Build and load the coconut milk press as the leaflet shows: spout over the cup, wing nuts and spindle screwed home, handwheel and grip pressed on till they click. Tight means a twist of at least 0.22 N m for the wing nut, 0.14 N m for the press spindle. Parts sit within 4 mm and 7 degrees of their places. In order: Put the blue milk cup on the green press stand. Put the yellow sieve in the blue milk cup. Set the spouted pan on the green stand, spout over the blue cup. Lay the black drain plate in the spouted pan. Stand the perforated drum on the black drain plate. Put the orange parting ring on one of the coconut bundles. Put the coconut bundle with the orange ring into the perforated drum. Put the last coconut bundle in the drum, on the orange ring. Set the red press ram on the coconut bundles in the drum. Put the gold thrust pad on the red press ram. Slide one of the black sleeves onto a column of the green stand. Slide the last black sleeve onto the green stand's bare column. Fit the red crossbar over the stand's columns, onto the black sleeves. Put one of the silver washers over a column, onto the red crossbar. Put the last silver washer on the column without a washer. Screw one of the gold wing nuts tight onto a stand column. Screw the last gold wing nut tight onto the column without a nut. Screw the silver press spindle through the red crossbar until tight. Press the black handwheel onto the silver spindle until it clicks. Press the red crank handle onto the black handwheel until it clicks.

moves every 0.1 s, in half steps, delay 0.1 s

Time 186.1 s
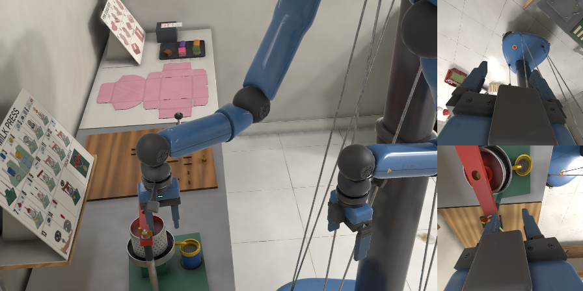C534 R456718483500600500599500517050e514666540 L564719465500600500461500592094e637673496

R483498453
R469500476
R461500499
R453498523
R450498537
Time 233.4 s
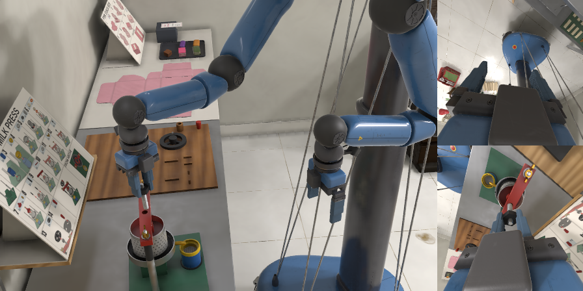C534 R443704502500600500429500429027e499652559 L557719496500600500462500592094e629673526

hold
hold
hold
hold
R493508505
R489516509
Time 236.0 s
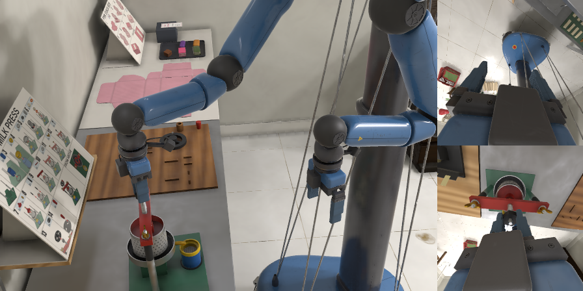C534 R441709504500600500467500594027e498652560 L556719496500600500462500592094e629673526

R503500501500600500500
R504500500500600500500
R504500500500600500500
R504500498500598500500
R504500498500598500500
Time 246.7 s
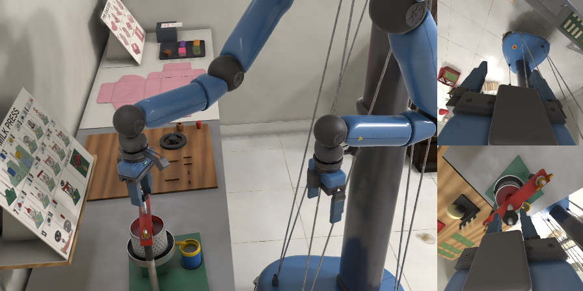C534 R441711504500600500531500595041e498653560 L557719496500600500462500592094e629673526

R500500500502398499500
R500498500500398500500
R500498500500400500500
R500500500500400500500
R500500500500400500500
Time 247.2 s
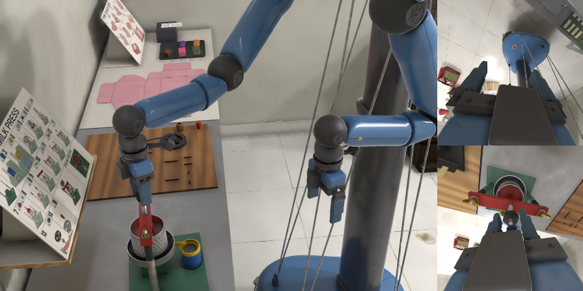C534 R441711504500600500440500580041e498652560 L557719496500600500462500592094e629673526

R501500502500400500500
R501498502500400500500
R500498500500398500500
R500500500500398500500
R500500500500400500500
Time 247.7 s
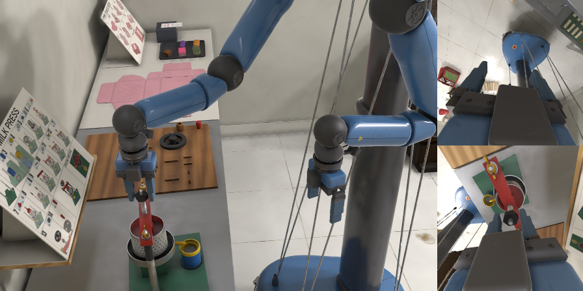C534 R441711504500600500400500497041e498652560 L557719496500600500462500592094e629673526

R500500500501400502500
R500498500501400502500
R502500499500398500500
R500500500500398500500
R500500500500402500500
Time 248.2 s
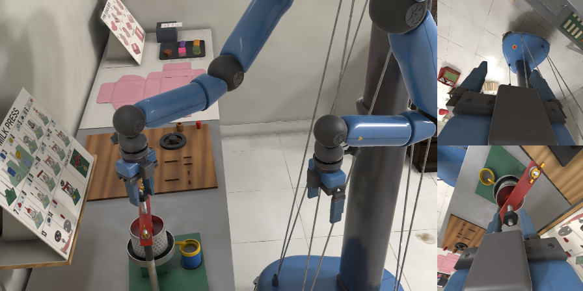C534 R441711504500600500445500416041e498653560 L557719496500600500462500592094e629673526

R500498500500414500500
R500498500500432500500
R500500500500462500500
R501500502500488500500
hold
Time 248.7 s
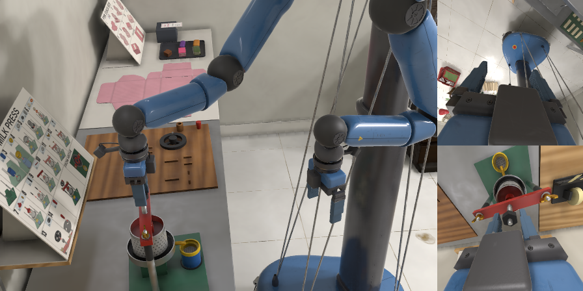C534 R441711504500600500502500400041e498652560 L556719496500600500462500592094e629673526

R500500500500500500475
hold
hold
hold
hold
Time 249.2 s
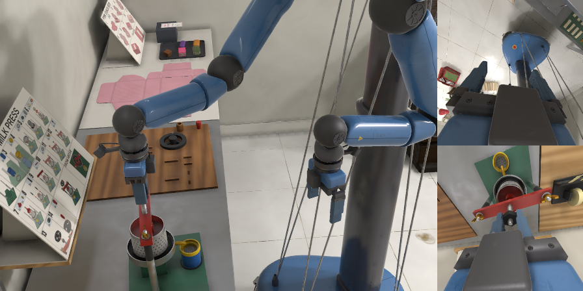C534 R441711504500600500503500400028e498652560 L556719496500600500462500592094e629673526

hold
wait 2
R500498500500542500500
R500498500500586500500
R500500500500600500500
R500500500500600500500
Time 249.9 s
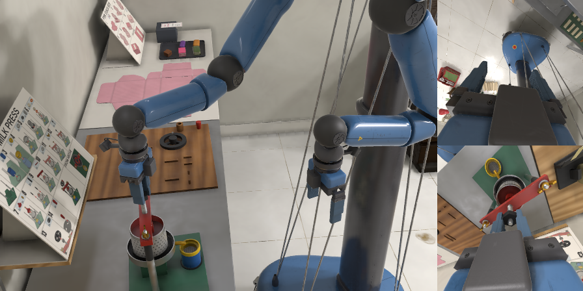C534 R441711504500600500462500407027e498652560 L556719496500600500462500592094e629673526

R500500500500600500500
R500500500500602500500
R500500500500602500500
R500500500500600500500
R502500499500600500500
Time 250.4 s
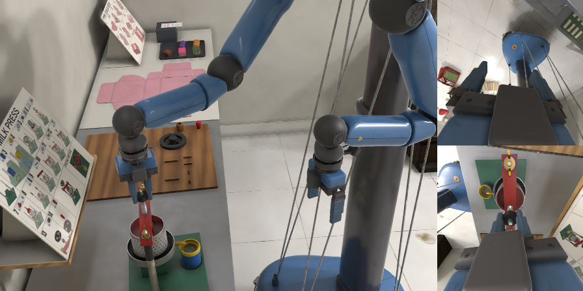C534 R441711504500600500403500478027e498652560 L556719496500600500462500592094e629673526

R502500499500602500500
R502500499500602500500
R502500499500600500500
R502500499500600500500
R502500499500602500500
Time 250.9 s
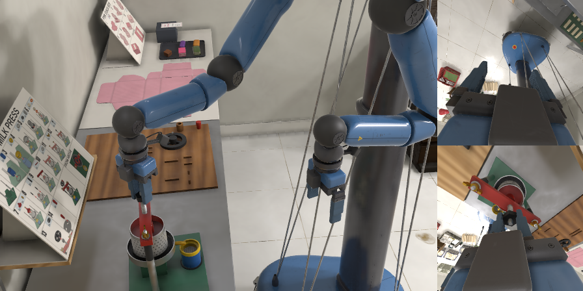C534 R441711504500600500425500567027e498652560 L556719496500600500462500592094e629673526

R502500499500602500500
R502500499500600500500
R502500499500600500500
R502500499500602500500
R502500499500600500500
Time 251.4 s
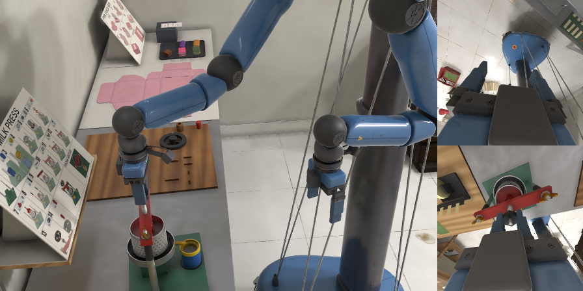C534 R441711504500600500512500599027e498652560 L556719496500600500462500592094e629673526

R502500499500600500500
R502500499500602500500
R502500499500602500500
R502500499500600500500
R502500499500600500500
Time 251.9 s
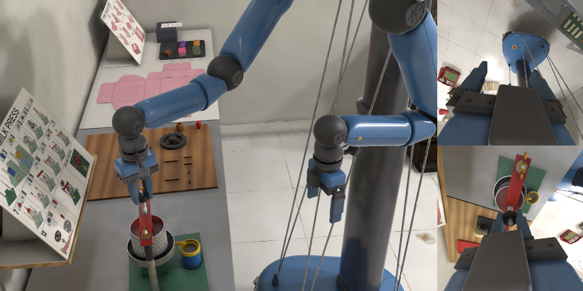C534 R441711504500600500588500547027e498652560 L556719496500600500462500592094e629673526

R502500499500600500500
R501500497500598500500
R501500497500586500500
R501498497500568500514
R502498499500540500500
